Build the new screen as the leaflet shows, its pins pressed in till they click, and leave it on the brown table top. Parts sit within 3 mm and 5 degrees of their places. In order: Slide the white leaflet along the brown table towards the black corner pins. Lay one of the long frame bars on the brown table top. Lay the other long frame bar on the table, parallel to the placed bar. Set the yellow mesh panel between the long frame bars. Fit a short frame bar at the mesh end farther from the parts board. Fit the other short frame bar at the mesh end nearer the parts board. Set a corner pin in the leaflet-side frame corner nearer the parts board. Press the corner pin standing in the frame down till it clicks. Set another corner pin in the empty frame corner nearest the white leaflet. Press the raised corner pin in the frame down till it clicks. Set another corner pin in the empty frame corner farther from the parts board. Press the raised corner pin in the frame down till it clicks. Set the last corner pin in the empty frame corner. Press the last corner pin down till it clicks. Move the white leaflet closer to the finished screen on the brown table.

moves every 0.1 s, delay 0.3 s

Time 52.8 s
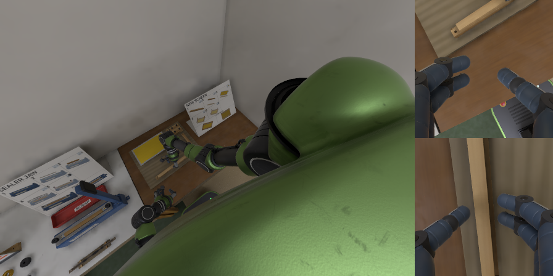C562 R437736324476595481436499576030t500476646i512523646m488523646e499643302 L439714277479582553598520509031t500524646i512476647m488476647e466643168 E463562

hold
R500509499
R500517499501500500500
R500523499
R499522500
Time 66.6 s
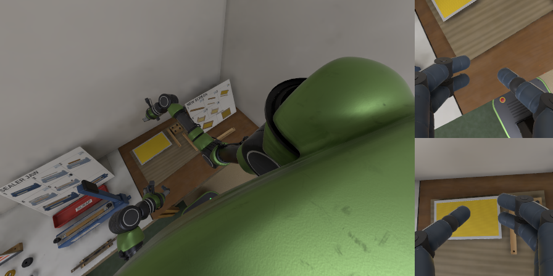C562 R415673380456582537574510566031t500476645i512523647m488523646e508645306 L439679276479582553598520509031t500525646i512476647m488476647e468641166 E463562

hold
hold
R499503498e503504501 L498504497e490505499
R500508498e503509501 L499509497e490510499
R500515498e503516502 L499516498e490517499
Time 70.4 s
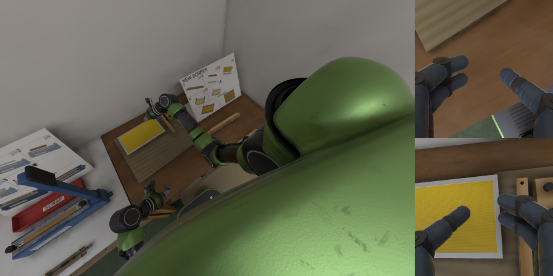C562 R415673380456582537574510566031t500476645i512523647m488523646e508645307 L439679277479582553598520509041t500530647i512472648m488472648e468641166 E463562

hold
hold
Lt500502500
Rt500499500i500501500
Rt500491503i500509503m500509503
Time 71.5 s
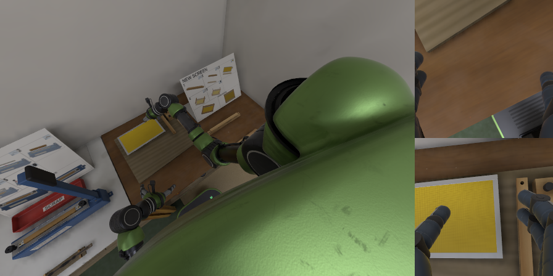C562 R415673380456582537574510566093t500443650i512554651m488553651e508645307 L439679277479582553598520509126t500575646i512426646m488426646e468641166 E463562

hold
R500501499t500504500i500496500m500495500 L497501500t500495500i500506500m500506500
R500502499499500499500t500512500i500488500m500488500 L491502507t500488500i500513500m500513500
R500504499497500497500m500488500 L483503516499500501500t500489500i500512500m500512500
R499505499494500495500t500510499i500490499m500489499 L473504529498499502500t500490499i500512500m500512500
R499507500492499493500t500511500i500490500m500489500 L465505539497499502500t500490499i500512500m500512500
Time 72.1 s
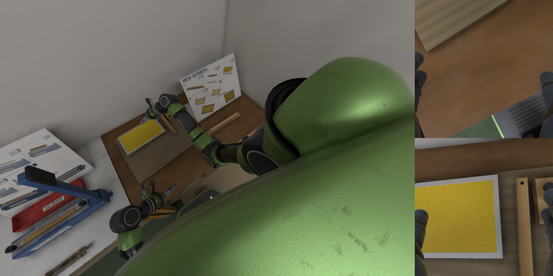C562 R415673380456582537574510566126t500426646i512572647m488572647e508645307 L439679277478582553598520509126t500574646i512428646m488428647e468641166 E463562

R498509500490499491500t500511500i500489500m500489500 L459506546497498502500t500489500i500512500m500512500
R499511500489499490500t500512500i500488500m500488500 L456506550497498502500t500488500i500512500m500512500
R499512500489499489500t500511498i500489498m500488496 L455506551497498502500t500488498i500512494m500512494
R499513500488499489500t500511493i500489493m500488491 L456506551497498502500t500488494i500512490m500512490
R498514500488499489500t500513487i500488487m500487485 L457505551498497501500t500487487i500513485m500513485
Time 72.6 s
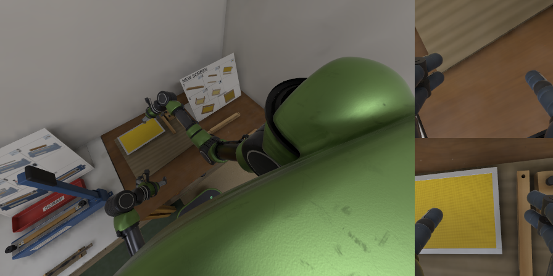C562 R415675380462588529575511566091t500445646i512554647m488553647e505642311 L428681289476583551597522509090t500556645i512448647m488448647e462649183 E463562

R498514500488499489500t500512486i500488486m500489488 L458505552499497500500t500488486i500511489m500511489
R499515500488499489500t500508493i500494495m500497497 L459505553501496499500t500490490i500503494m500503494
R499515500489499489500t500502499i500499499m500500499 L460505554502495497500t500496495i500503498m500503498
R499514500489500490500t500502498i500498498m500498498 L461504555503492495500t500497499
R499513500491500491500t500502498 L461503554501490492500t500499499i500504499m500504499
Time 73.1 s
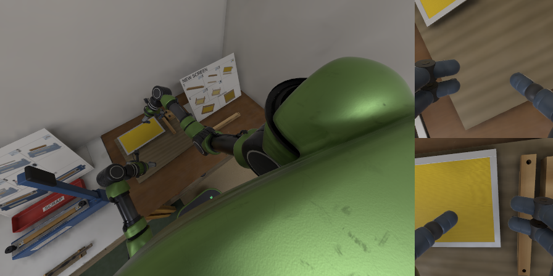C562 R415681380476596513575510565050t500465634i512534635m488532633e497635319 L410683311473584547596524512049t500535634i512469632m488469632e448654209 E463562

R499510500492500493500t500502498i500497498m500497499 L458503546492487490500i500500501m500500501
R500508499494499495500t500501499i500499499 L455503537483485488500t500499500i500500501m500500501
Rt500503498i500498499m500497499 L454503525479481483500
Rt500501500i500499500m500499500 L456503516480477479500
R500501498500500499500m500501500 L459503509484474477500
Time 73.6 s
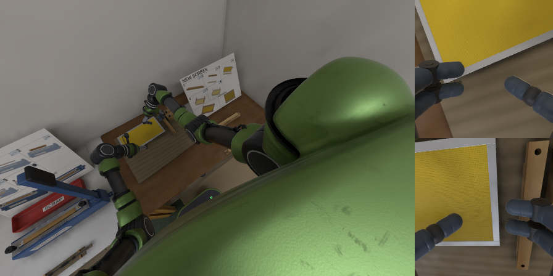C562 R415687380490600498576509564043t500469630i512530631m488529631e490625327 L393685334475587543596516523040t500530629i512473630m488473630e433650232 E463562

Rm500501500 L464504505487475477500
L471504502490478481500
L479503501493483486500
L488502500496490492500
L494501499
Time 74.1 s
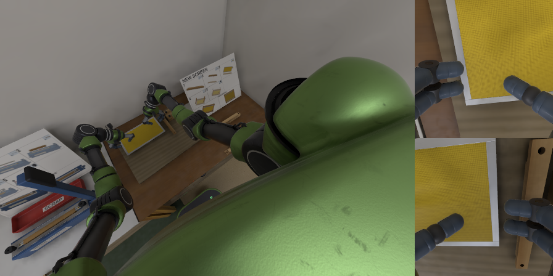C562 R415688380493600495576509564040t500471630i512528631m488528630e488622329 L375687341495599512586498551040t500529629i512472631m488472631e413635255 E463562

hold
hold
hold
hold
hold
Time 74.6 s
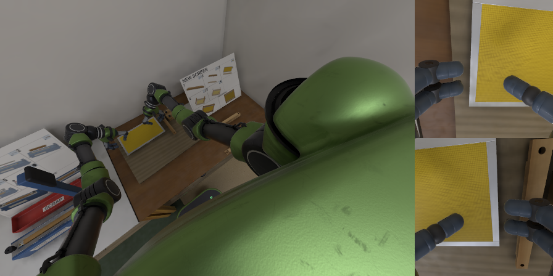C562 R415688380493600495576509564040t500471630i512528631m488528630e488621329 L370688342507600505577491564040t500529629i512472631m488472631e406628259 E463562

L501500499
R501499498
L501500499
hold
R500500498
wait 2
R500503498 L500504499500499499500
R500508498 L500510499
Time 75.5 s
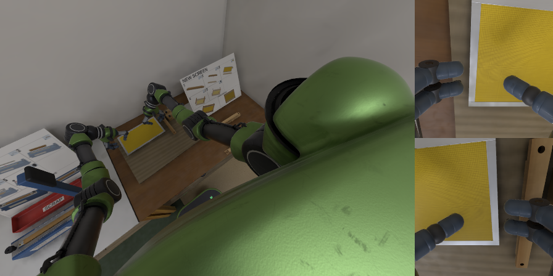C562 R415688380493600495576509564040t500471630i512528631m488528630e488622329 L370688342506600506577492564040t500529629i512472631m488472631e407628259 E463562

R500514498 L500515499
R499517499 L500519499
R499517499 L500518499
R500514499 L500516499
R499511497 L502511500
R496506495 L504506502
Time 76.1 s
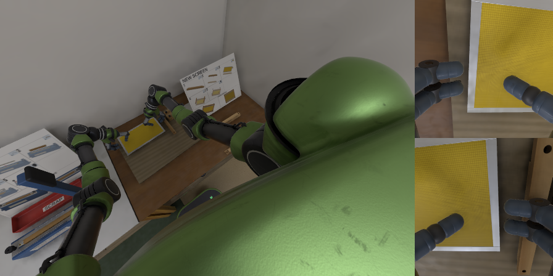C562 R415692380493600494576509564040t500471630i512528631m488528630e488621329 L370692342507600505576491564040t500529629i512472631m488472631e406627260 E463562

R494502493 L506502504
R493501492 L507501505
R494497493 L505497503
R496492494 L504492502i500501499m500502499
R498486495i500497499 L503486500i500503499
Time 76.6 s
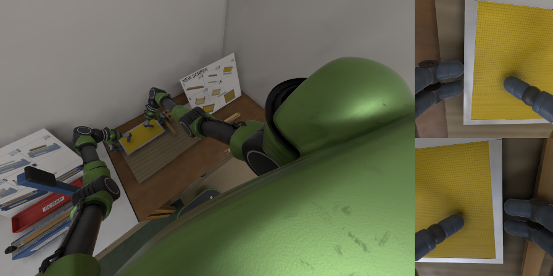C562 R414696379493600495576509564040t500471629i512528631m488528630e486618331 L371696343507600506576491564040t500529629i512472631m488472631e406627261 E463562

R499480496m500496500 L502480500i500504498m500504498
R499478496i500495498m500495499 L502479499i500505498m500505498
R499479496i500494498m500494499 L502480499i500506498m500506498
R499484497i500493498m500493499 L501486499m500507498
Rm500492499 L501491500i500507498
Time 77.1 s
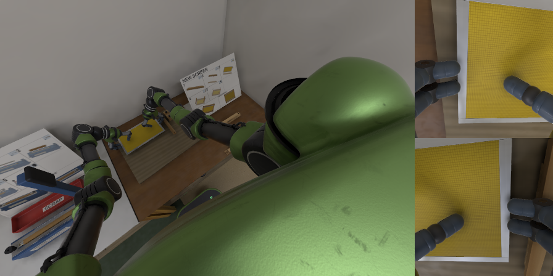C562 R413691378493600495576508564044t500471630i512532632m488532631e487621328 L372691344507600506576491564043t500529629i512469631m488468631e407628260 E463562

R499496497i500492497m500492498 Li500508498m500508498
Ri500492497m500492498 Lm500508497
Ri500492497m500491498 Li500508497m500509497
Ri500491497 Li500508497
Li500509497m500509497
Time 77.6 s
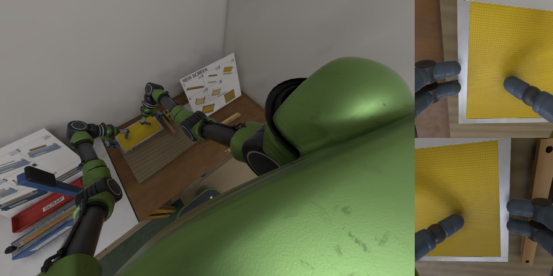C562 R413686378493600495576508564043t500471630i512531632m488531631e487622328 L372686344507600506576491565043t500529629i512469631m488469631e407628260 E463562

Ri500491496m500491497 Lm500509497
R497499496i500491496m500490497 Lm500510497
R497494496i500490496e500492503 L503495500i500509497e502493505
R497486496i500490496m500490497e500484503 L503487501i500510497m500510497e503485505
R497476495e501477503 L503477501m500510497e503477505
R498469495m500490497e501474502 L504470501m500511497e503473505
R498469495i500490495m500489497e501472502 L504469500i500510497e503472505
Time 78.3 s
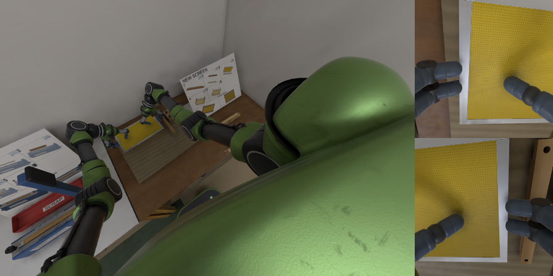C562 R413686379494600495576508564041t500471630i512529631m488530631e487622328 L372686344507600505576491565041t500529629i512470631m488470631e407628260 E463562

R497470495e501472503 L504470500e503471505
R497472495i500489495e500471503 L503473501i500510497e502471505
R496473495m500489497e500471503 L503474501e502471505
R496478495e500471503 L503479501m500511496e502471505
R496486495e500476503 L504486501e503477505
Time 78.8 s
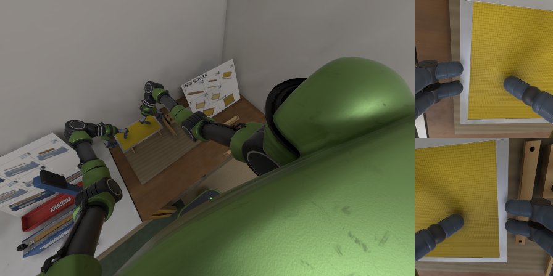C562 R413684379494600495576508564041t500471630i512529631m488529631e487622328 L372684343507600505576491565041t500529629i512471631m488471631e407628260 E463562

Rm500489496 Li500510497
Ri500489495m500488496
hold
hold
Ri500489495
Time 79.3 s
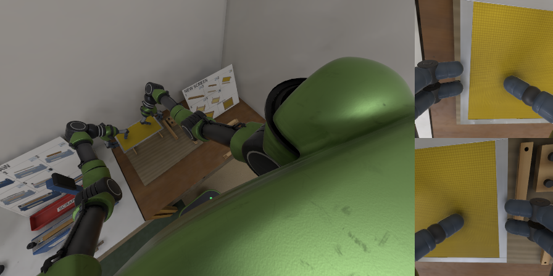C562 R413686379494600495576508564041t500471630i512529631m488529630e487622328 L372686343507600506576491565040t500529629i512471631m488471631e407628260 E463562

R497499494 L504500501
Li500511496
Rm500488497
R498500496500499500500 L507500502500499499500
R503501500500497500500 L515501503500497499500m500512495
R510503506500494500500 L526504503500494500500
R517505510500489500500 L539507503501490500500
R521509510500485501500 L549510499501486500500
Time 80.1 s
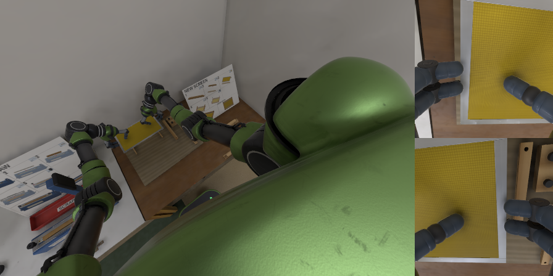C562 R414686379494600495576508564040t500471630i512528630m488528630e487622328 L372686343507600505576491565040t500529629i512471631m488471631e407628260 E463562

R521514504500483501500 L554515490501483499500
R520518493500483500500 L554518479500483499500
R519519478500484500500 L551519468500485499500
R520518466499486500500 L547518460501487499500
R521517457499488500500 L545517455501489499500
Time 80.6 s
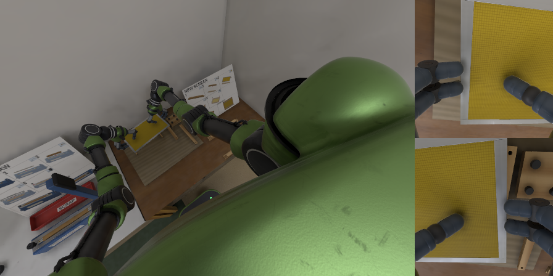C562 R421689384494600494566508575040t500471630i512528630m488528630e488617333 L385689343505600506565492576040t500529629i512472630m488472630e418638252 E463562

R523516452500490500500 L544516452501491500500
R524516449500492500500 L543515451500492500500
R525516448500493500500 L542514451500493500500
R525515448499493500500 L541513452500494499500
R523514451499494500500 L537511456500494499500
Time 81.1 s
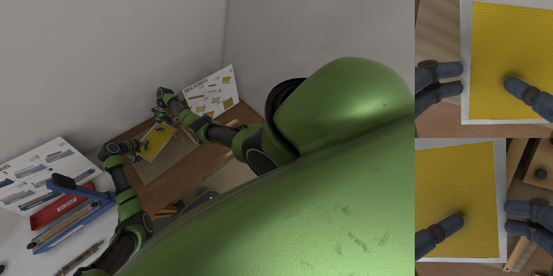C562 R431697374495600493550508586040t500471630i512528631m488529630e495629325 L404697326504600508549491587040t500529629i512472630m488472630e435651230 E463562

R518511458499495500500 L530509464i500511496
R512508468499496500500m500487497 L522506475501497499500
R506505479 L513503488
Lm500512496
R499502492 L502500502i500512496
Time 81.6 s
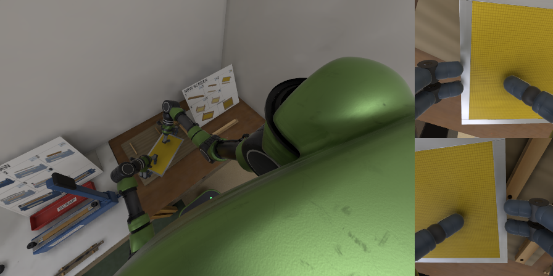C562 R441702357496600493542508590040t500471630i512528630m488529630e506643310 L420703306503600508541492591040t500529629i512471630m488472630e448654208 E463562

hold
R498502493500500500500
hold
R498501493
hold
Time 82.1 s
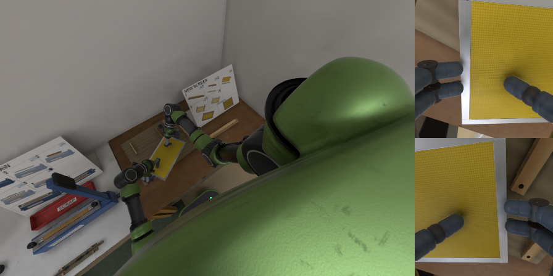C562 R443703353496600492540509591040t500471630i512528631m488529631e508645307 L423704302504600508539491591040t500529629i512471630m488472630e451654203 E463562

Rm500486497 Li500513496 B499497493
Rm500486497 B498491478
Rm500486496 L502499504500500500500 B497485460
B496479446
Rm500485496 B495475437
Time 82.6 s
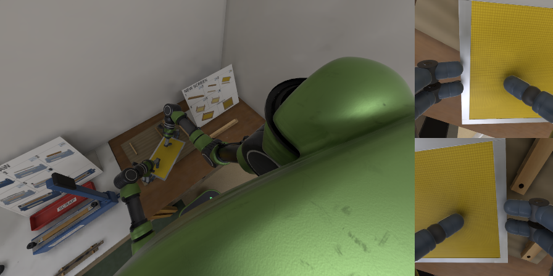C562 R444703353497600493540508591040t500471630i512528631m488529631e509645307 L423704302504600508539491591040t500529629i512471630m488472631e451654203 E463562

B494474433
B494476437
B495480446
B497485461
Ri500490495m500485495 B498492478
